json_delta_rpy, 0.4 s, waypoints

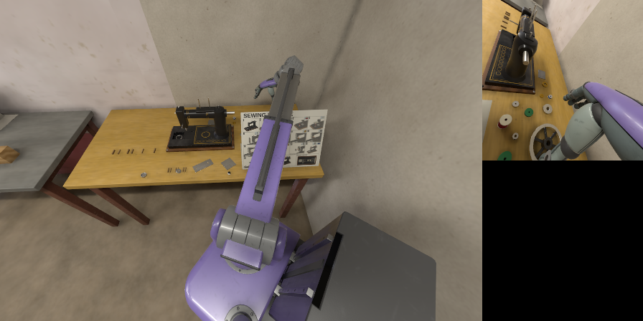R 368 -646 1028, 0 0 -100, 100 0 0, 93, tips 15 -10 122, 21 103 119, 4 105 123, -13 105 119, -28 101 98. Base. Head -55 53. Camera -3 108 1585, 34 -49 -80, -82 -57 0

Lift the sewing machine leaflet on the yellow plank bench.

{"arm": {"position": {"x": -0.4, "y": -0.2, "z": 75.9}}}
